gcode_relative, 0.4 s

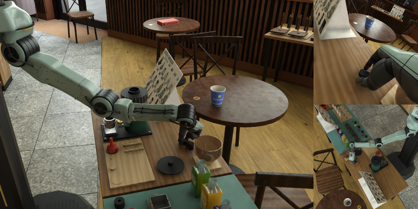R 736 -205 839, -19 19 -96, 81 59 -4, 16, tips 20 32 148, 21 80 150, 7 53 89, -13 48 80. Base. Camera 328 -1311 1680, 21 85 -49, 97 -25 -1

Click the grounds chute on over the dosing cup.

G91 G1 X0.0 Y0.0 Z0.0 A0.0 B0.0 C0.0 S10.0
M100 (thumb) -0.1 3.9 -0.5
M100 (index) -0.1 -3.0 -0.1
